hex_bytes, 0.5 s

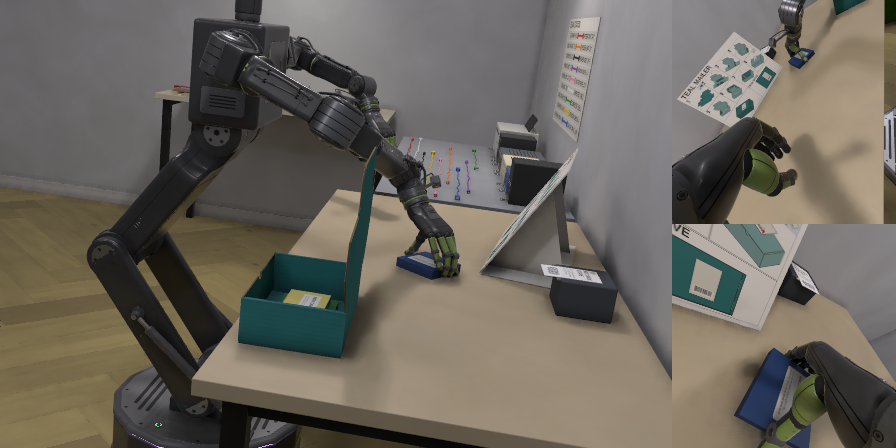R 279 520 1681, 2 100 -2, 70 -3 -71, 96, tips 15 -28 113, 21 105 124, 4 99 125, -13 99 122, -27 97 106. L 146 388 2183, 0 100 1, -58 -1 81, 24, tips 15 -27 124, 21 -67 126, 3 -67 126, -13 -67 122, -28 -70 109. Base. Camera 1293, 3 26 97, 99 -11 0

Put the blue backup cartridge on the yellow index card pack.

8027E48068008008000007FC87C84C8008008008008008008008008008008008008018047FF800800800BE1800800800800800800800800800800800800800800800800800800
